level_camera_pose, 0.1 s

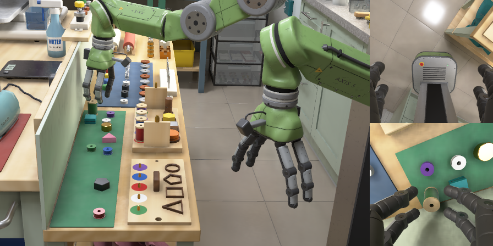R -235 566 1489, -10 99 2, -26 -1 -97, 36, tips 18 -26 147, 18 26 147, -18 26 147, -18 -26 147. L 176 473 848, 0 100 0, -58 0 81, 126, tips 18 74 147, 18 -74 147, -18 -74 147, -18 74 147. Base. Camera 636, 2 40 92, 100 -4 0
R441642622490599502474499403036t500500500i500500500m500500500r500500500 L544618462500600500442500581126t500500500i500500500m500500500r500500500 B500500500

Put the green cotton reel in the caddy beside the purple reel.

R441643622489599502474500403036
